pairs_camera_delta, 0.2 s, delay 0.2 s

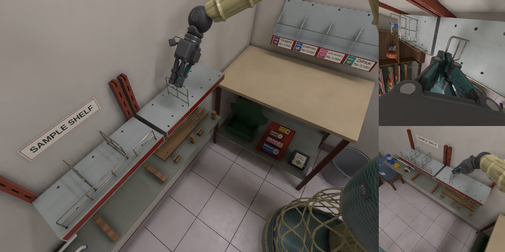R -51 -174 762, -39 87 31, 53 -6 85, 2. Base. Camera 951, -6 -62 -79

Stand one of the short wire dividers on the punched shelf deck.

position x=-24 y=-10 z=+18 rotation rx=-0.2 ry=-2.7 rz=-2.6 grip=-2 | base forward=+0 left=+0 turn_left=+0.0
